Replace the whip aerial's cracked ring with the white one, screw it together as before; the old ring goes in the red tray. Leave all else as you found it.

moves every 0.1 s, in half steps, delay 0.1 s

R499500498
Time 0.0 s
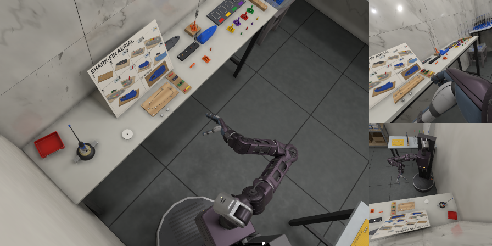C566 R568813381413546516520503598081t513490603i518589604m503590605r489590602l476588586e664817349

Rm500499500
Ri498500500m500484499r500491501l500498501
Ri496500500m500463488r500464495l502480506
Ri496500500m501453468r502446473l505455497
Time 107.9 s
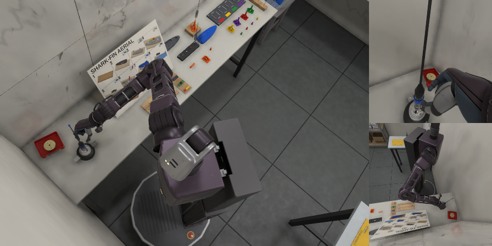C566 R428812357491586451402500518016t513519604i513559605m504536563r492534555l482533550e506749408

R487498475500492500500
R501498471500492500500
R499500466500490500500
R490502465500490500500t507503501
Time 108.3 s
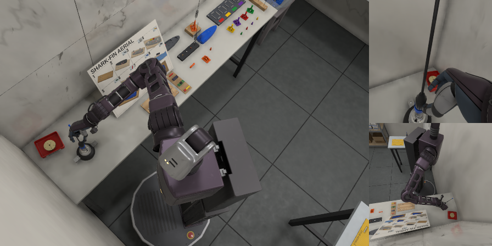C566 R426812353494587451401500512019t507517604i513560605m504536563r492534555l482533550e502749407

R494502466498492501500
R507500471498492501500t508510500
R526500480500492500500t504508499
R536500493500492500500t500502499
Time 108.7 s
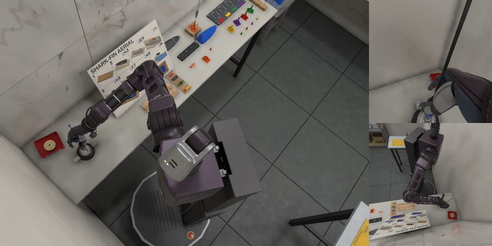C566 R426812347497587450400500506016t515520605i513560605m504536563r492534555l482533550e501750406

R538502503500492500500t498499500m501499499
R539504510500490500500t497498500m501497497
R527506519502490499500t498498500m501495495
R516508523499492498500m501493494
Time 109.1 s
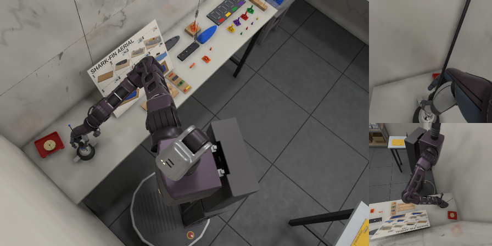C566 R430812349500587450400500499018t513520604i513560605m505541566r492534555l482533550e501743409

R506502524500494500500
R505502528500494500500i499495499m500499500
R498502527500492500500i499493499m500501501
R488502522500490500500i500492499
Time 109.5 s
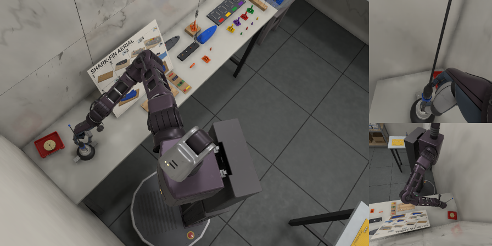C566 R432813354503587450400500494019t513519604i512565606m506535562r492534555l482533550e497737411

R477498512500492500500i501493499
R474498500500494500500i500499500
R474500494500494500500i500501500
R475500487502494499500i500502500
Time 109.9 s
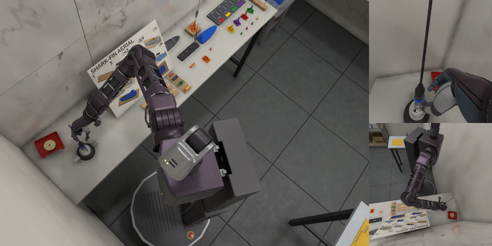C566 R427813356506586450401500488016t513519604i513558605m506536562r492534555l482533550e488732410

R481498480502492499500
R499500472500490500500
R511500469500490500500
R511500465499490498500
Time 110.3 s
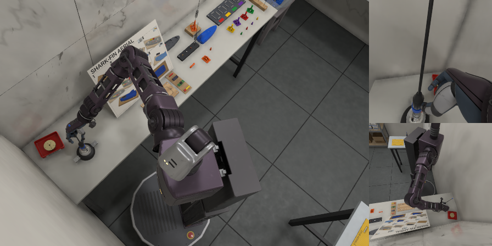C566 R425813354508587451401500483017t509518604i513559605m506536562r492534555l482533550e485731408

R503500460499490498500t506501501
R505500461498492501500t509503501
R515500470498492501500t510508500
R530500483498492501500t506510499
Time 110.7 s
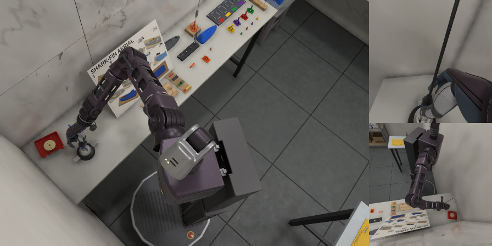C566 R426813348512587452403500477021t513514605i513559605m506536562r492534555l482533550e483733407

R537500500500492500500t501504499
R535502511502492499500t498500500
R532504515501492497500t497498500m500497498e522498510
R528506521499492498500
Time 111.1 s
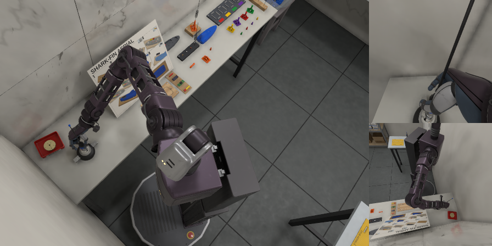C566 R429812348513587453404499472017t515520604i513559605m505541565r492534555l482533550e485731408

R518506523497492499500m500494496
R503504518498492501500
R492502523500492500500m500499499
R495502528500492500500i499493500m500501500
